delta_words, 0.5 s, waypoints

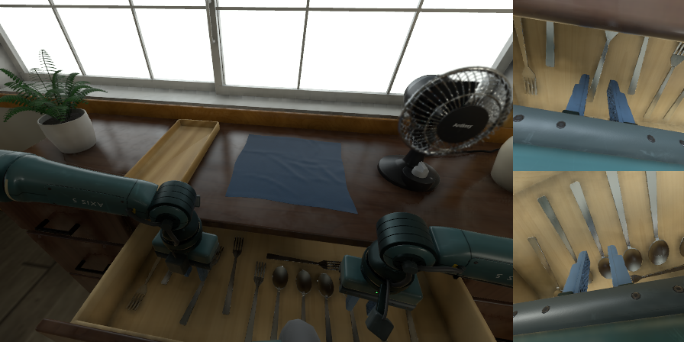R 199 471 175, 0 100 -1, -97 1 26, 27. L -132 471 241, -1 100 0, 97 1 -25, 27. Base. Camera 541, 0 63 78, 100 0 0

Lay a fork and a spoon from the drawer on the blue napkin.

R right 1 down 10 away 2 ccw 6 L right 1 down 10 away 10 tipaway 0 B500500500
